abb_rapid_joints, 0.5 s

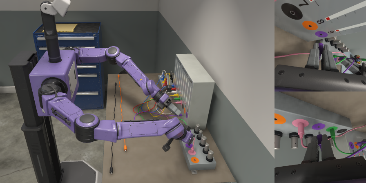R joints 87 55 90 62 -44 -60 -29, 707 -366 937, 54 45 -71, -64 77 0, 12. L joints 98 -4 64 59 -117 -27 -54, 699 -163 945, 71 -50 -50, 0 -71 71, 12. Torso joints 700. Base. Camera 382 -1207 1684, 8 87 -50, 100 -8 2
T_ROB_R: MoveAbsJ [86.6,55.3,90.2,61.7,-44.2,-59.8,-29.4], vmax, fine, tool0;
T_ROB_R: g_MoveTo 12.4;
T_ROB_L: MoveAbsJ [98.0,-4.3,63.6,58.5,-117.1,-27.0,-53.5], vmax, fine, tool0;
T_ROB_L: g_MoveTo 12.4;
Set_torso [699.9];
Set_base [0.0,0.0,0.0];

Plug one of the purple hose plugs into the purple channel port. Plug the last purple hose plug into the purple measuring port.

T_ROB_R: MoveAbsJ [85.4,54.8,90.0,61.0,-44.0,-58.5,-30.7], vmax, fine, tool0;
T_ROB_R: g_MoveTo 0.3;
T_ROB_L: MoveAbsJ [97.1,-6.7,62.1,52.5,-110.7,-24.0,-60.9], vmax, fine, tool0;
T_ROB_L: g_MoveTo 0.3;
Set_base [0.2,0.0,0.0];
